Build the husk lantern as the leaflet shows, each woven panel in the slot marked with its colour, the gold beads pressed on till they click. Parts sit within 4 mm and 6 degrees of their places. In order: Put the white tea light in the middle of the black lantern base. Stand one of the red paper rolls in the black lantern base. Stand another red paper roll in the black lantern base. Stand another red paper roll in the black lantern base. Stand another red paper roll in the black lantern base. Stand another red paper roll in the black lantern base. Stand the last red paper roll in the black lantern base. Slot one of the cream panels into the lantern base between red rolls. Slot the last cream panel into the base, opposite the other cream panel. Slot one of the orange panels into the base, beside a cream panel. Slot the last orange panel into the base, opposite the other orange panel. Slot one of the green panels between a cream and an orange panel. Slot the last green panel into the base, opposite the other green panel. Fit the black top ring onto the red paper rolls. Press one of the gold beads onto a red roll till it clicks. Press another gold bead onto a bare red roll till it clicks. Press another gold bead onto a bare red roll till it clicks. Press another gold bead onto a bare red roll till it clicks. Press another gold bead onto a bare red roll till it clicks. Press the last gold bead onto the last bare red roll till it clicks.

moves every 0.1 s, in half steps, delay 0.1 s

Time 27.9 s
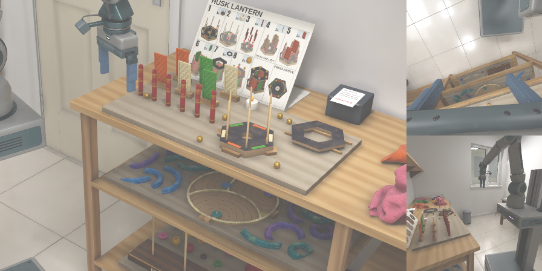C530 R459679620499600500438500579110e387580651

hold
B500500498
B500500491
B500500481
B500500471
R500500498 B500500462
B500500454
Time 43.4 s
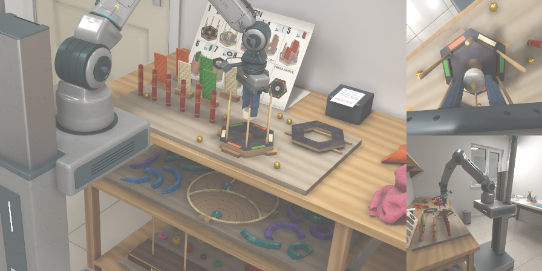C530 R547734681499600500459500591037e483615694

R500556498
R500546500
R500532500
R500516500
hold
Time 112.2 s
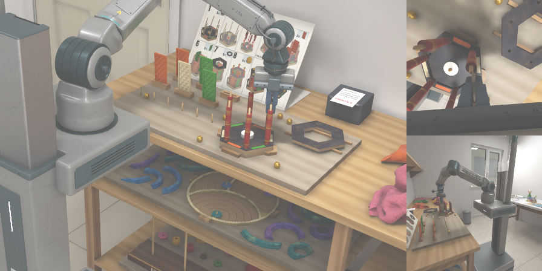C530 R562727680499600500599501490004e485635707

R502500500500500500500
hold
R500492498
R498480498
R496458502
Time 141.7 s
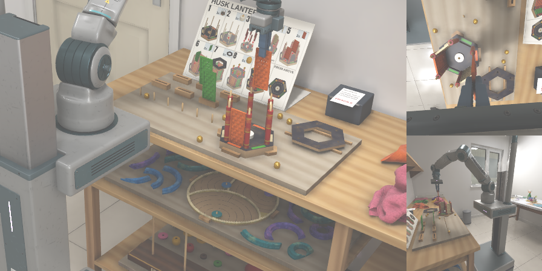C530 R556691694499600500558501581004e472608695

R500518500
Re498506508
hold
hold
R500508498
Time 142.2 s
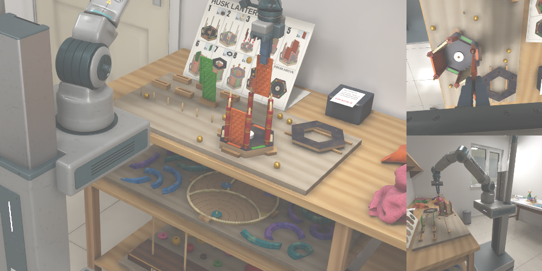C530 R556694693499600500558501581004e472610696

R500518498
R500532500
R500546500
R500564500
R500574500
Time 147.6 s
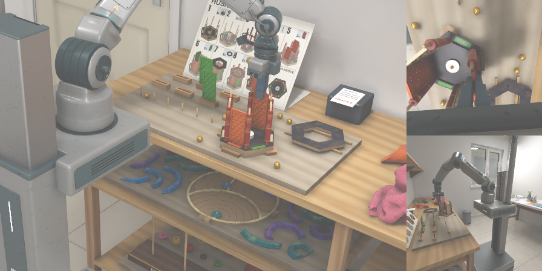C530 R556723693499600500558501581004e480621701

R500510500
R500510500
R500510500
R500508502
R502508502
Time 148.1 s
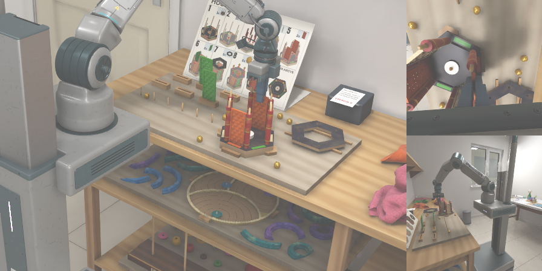C530 R556725693499600500559501581004e481622702

hold
hold
hold
R500500500500500498524
hold
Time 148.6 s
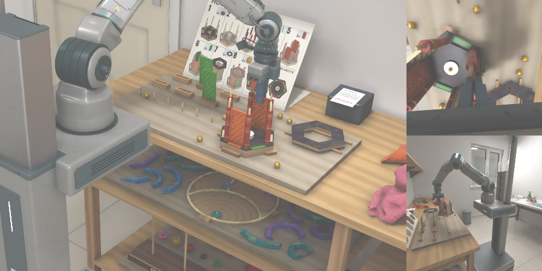C530 R556726693499600499559501581024e481622702

hold
hold
R500494500
R500482500
R498462502
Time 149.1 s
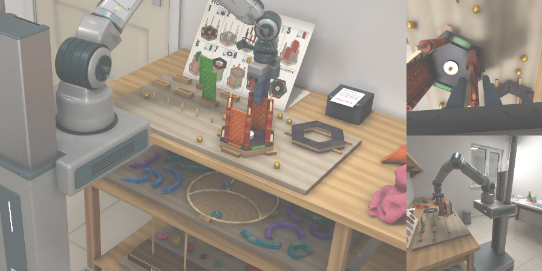C530 R556724694500600499559501581028e480621702

R494442506
R483440521
R467452541e456480507
R452472562500500502500e447488518
R442492576e445496522
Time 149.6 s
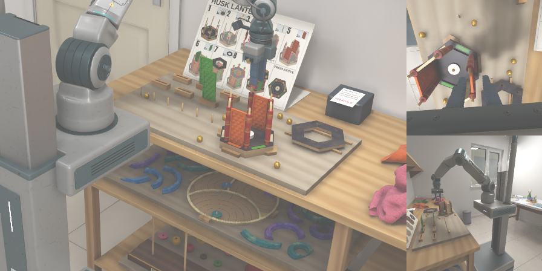C530 R549711702500600500559501581028e470615702

R437506580e443500524
R435508582e443504524
R437508582
R439510580
R440514574
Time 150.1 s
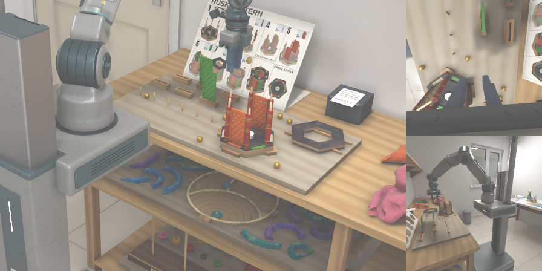C530 R531714726499600499559501581028e455616708

R444516570
R450520566
R456526557e469522521
R467530541e477524519
R483528523
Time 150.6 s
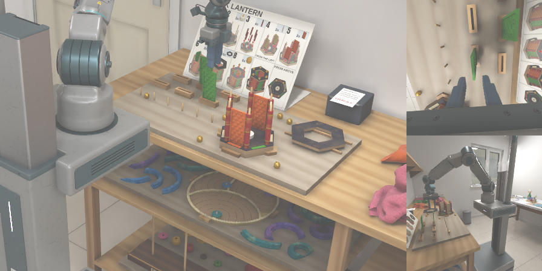C530 R520719740499600499559501581028e447621714

R496520508
R500508500
R500502498
hold
hold
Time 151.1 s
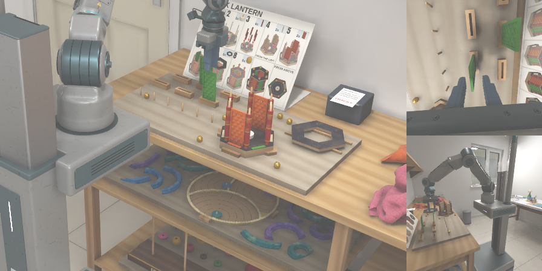C530 R519722741499600499559501581028e447622714

R500506500
R498514500
R498524500
R500528500
R500524500
R500518500
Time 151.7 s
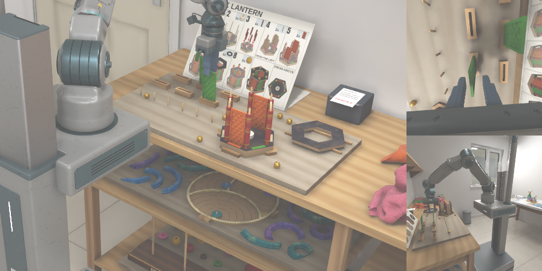C530 R519727741499600499559501581028e448625716

R500510500
hold
hold
R500500500500500500472
hold
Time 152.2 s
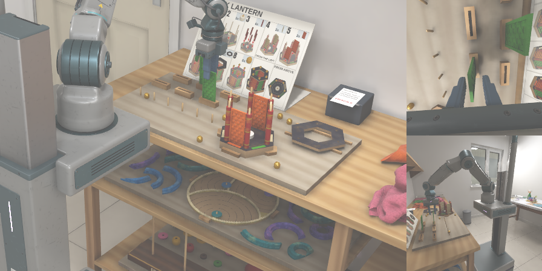C530 R519729741499600499559501581011e448626716

hold
hold
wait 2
R500486500
R500470498
R502444496
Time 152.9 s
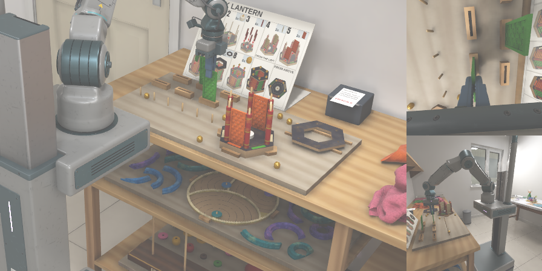C530 R519727741499600499559501581004e448624715

R504422490500496500500e487462478
R513410474500488500500e491452468
R521410455500482500500e503448460
R530420437500476500500e512446454
R536430425500472500500e518448451
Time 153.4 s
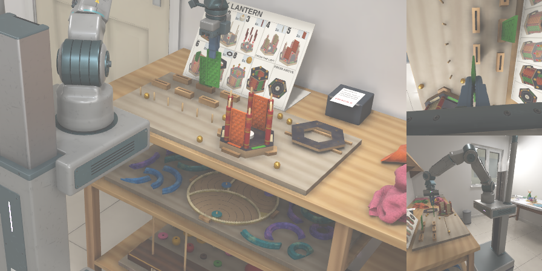C530 R522706734500600500550500587004e447611706

R539442419500468500500e526454451
R541454415498464500500e528458451
R543462411498462500500e532464453
R543468409500464500500e533468455
R543472411500464500500
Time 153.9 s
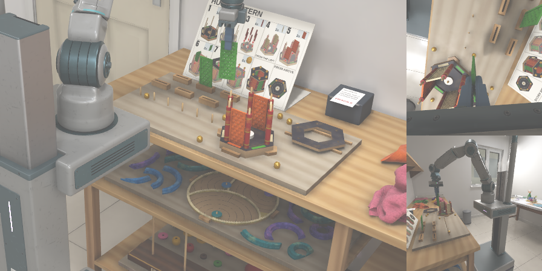C530 R533692711500600500520500598004e454600692

R543476411498464500500
R541480411498464500500
R541484413500464500500
R539486415500464500500
R537490419500466500500
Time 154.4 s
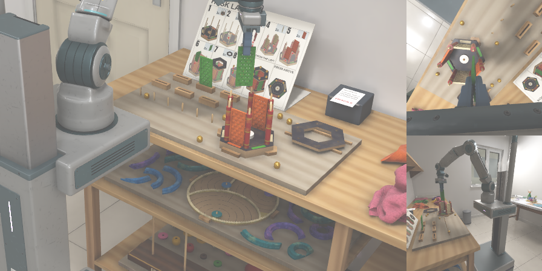C530 R545686685499600500482500598004e464594680

R536498425500470500500e533500475
R534508431498472500500
R526522447498478500500
R517532465500486498500
R507536484500492498500
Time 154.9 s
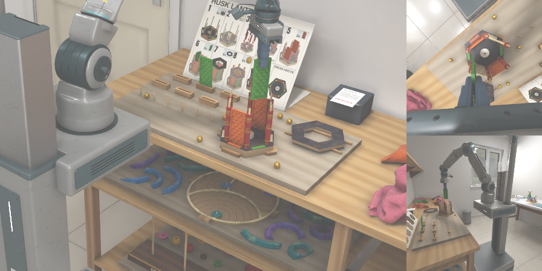C530 R552689669499600500461500592004e473595675

R502530494
R502518500
hold
hold
hold
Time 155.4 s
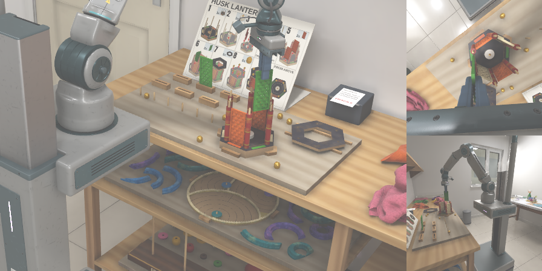C530 R553694668500600500459500591004e475596676

R498506500
R498518498
R498532498
R498546500
R500562500
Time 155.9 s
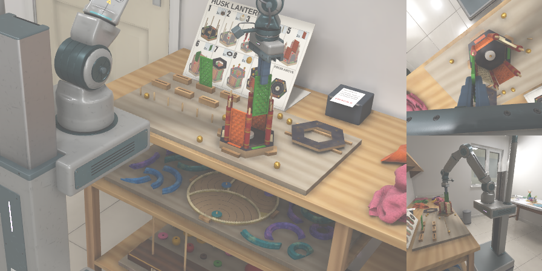C530 R553701668500600500459500591004e477598677

R500574500e533530521
R500578500e535534523
R500574500
R498556500
R500534500
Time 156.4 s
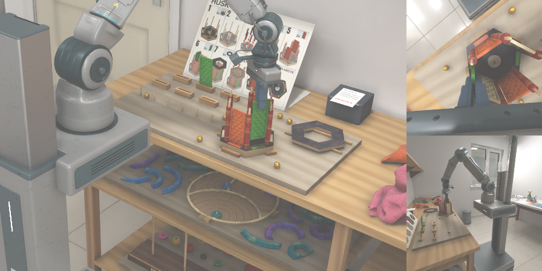C530 R552720668499600500459500591004e485606681

R500514500
R500504500
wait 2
R500502500
R500504500
R500508500
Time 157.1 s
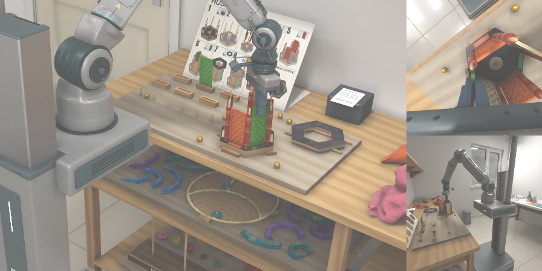C530 R552722668500600500459500591004e486607682

R500508500
R500510500
R500510500
R500510498
R500508498
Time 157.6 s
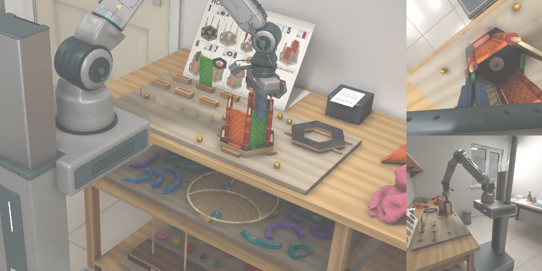C530 R553725668500600500459500591004e488608682

R500508500
R500508500
R500506498
hold
hold
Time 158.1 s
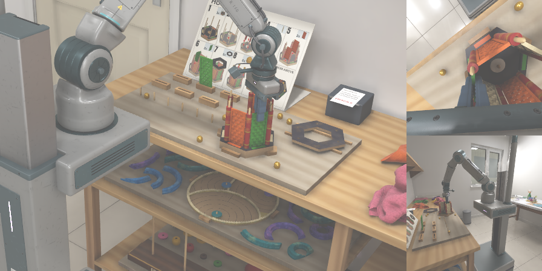C530 R553727668500600500459500591004e489609682

R500500500
hold
R500500500500500500524
hold
hold
hold
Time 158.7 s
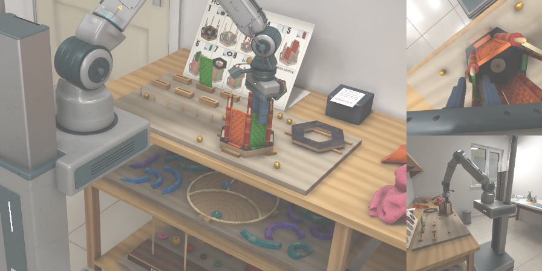C530 R553727668500600500459500591028e489609682

R500494500
R500482500
R500466504
R496456510500504500500
R489454530500510500500
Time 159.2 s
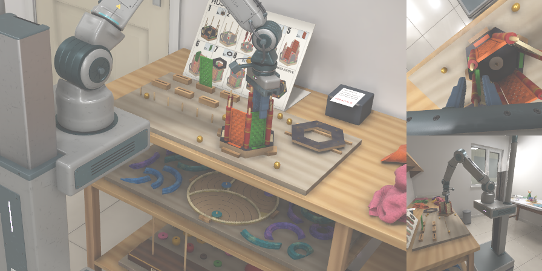C530 R552719669500600500462500592028e485606681

R478462557500516500500
R469472581500524500500e447498540
R465482595500528502500
R463488601500530502500
R463494601500530500500
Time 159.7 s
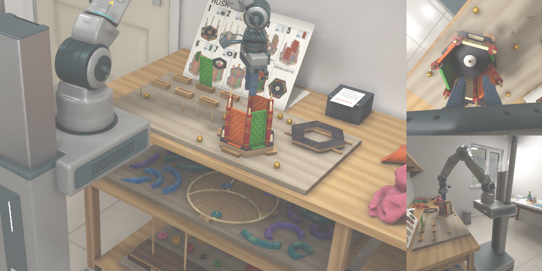C530 R545713690499600500482500598028e472605691

R461496601500530500500
R461500603500532500500
R463502601500532500500e455526545
R463502601500530500500e457530545
R463502601502530500500e461530539
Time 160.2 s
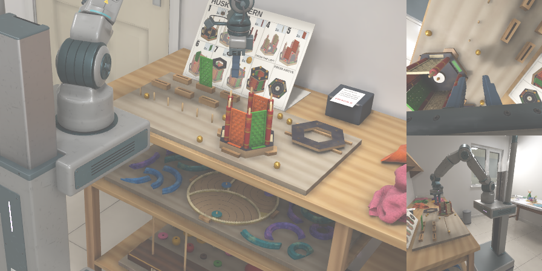C530 R535713718500600499511501599028e460611703

R463504597502530500500e465532537
R465506593500528500500
R467506593500526500500
R467508591502526500500
R467508585502526500500
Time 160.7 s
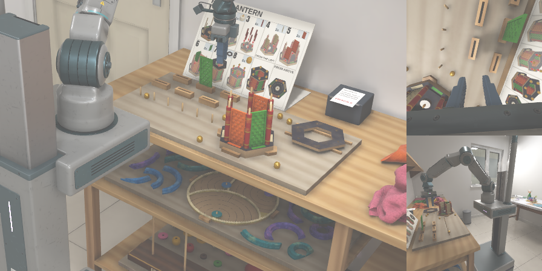C530 R526715743500600499536501593028e452620712

R469510583502526500500
R471512579500524502500
R474516573500522502500
R476520565502520500500e491542524
R482522549502514500500
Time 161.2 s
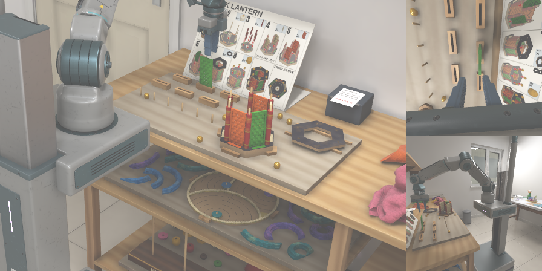C530 R518718764499600499556501583028e449631719

R491524526500508500500
R498518510
R500508502
hold
hold
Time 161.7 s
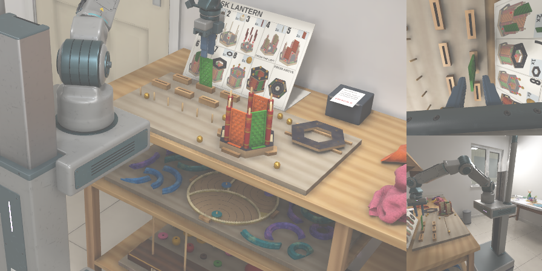C530 R517722768499600499559501581028e449635721

hold
R500508500
R500516500
R500524500
R500526500
R500524500
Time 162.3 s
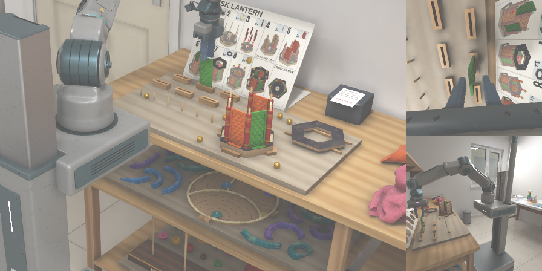C530 R517727768499600499559501581028e449637722

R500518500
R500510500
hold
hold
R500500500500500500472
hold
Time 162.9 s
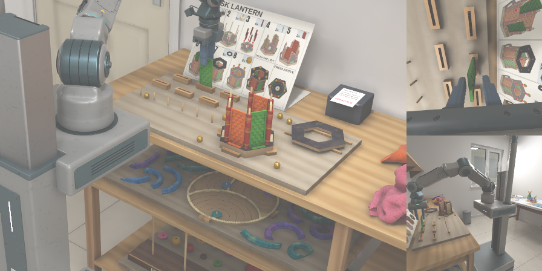C530 R517729768499600499559501581028e450638722

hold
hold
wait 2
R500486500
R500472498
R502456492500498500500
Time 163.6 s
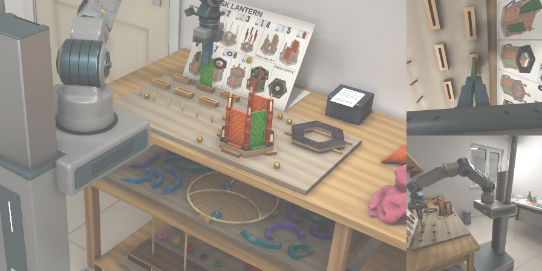C530 R517727768499600499559501581004e449636722

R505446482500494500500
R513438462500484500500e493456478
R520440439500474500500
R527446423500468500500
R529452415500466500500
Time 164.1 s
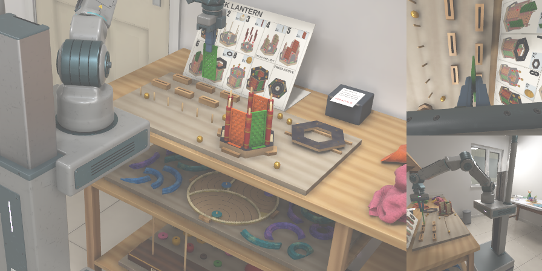C530 R520713758499600500546500589004e449623715

R531458413498466500500
R529462413498464500500
R529466413500464500500e513454460
R531466411500464500500
R531468413498464500500
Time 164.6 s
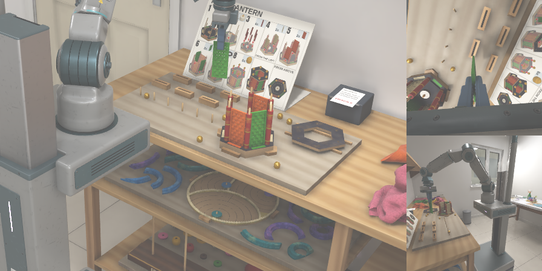C530 R528702734499600500515500599004e453609703

R531470413498464500500
R529472415498466500500
R527472415500466500500
R527474419500466500500
R527476423500468500500
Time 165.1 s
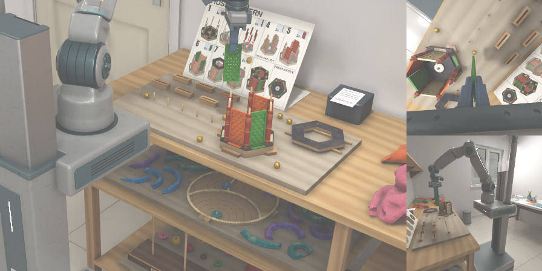C530 R536693709499600500478500598004e458599689

R524482431498472500500e515480469
R520486439498476498500e511486476
R515498459500482500500
R509508476500490500500
R504518490
